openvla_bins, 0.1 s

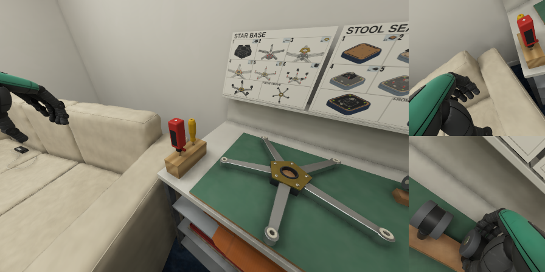R 742 181 378, -6 86 50, 59 -38 72, 48, tips 16 14 125, 21 78 125, 4 76 125, -12 77 122, -28 76 109. L -364 -21 307, 1 84 54, -20 53 -83, 62, tips 15 -8 124, 21 -85 126, 4 -85 125, -12 -86 122, -27 -88 109. Base. Head 0 20. Camera 432, 0 -84 -54

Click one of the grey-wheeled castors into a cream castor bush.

128 128 128 128 128 128 93 129 142 126 128 121 127 129 125 127 128 125 127 128 128 128 128 128 128 128 128 128 164 128 128 128 128 128 128 128 128 128 128 128 128 128 128 128 128 128 128 128 128
